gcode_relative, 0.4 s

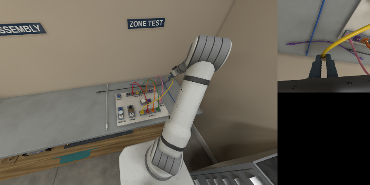R 593 -293 175, 45 18 -87, -38 92 -1, 10. Base. Head -13 46. Camera 2 132 675, 68 -16 -72, -22 -97 0

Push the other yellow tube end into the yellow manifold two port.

G91 G1 X40.3 Y70.9 Z29.8 A-4.4 B10.9 C1.5 S0.0
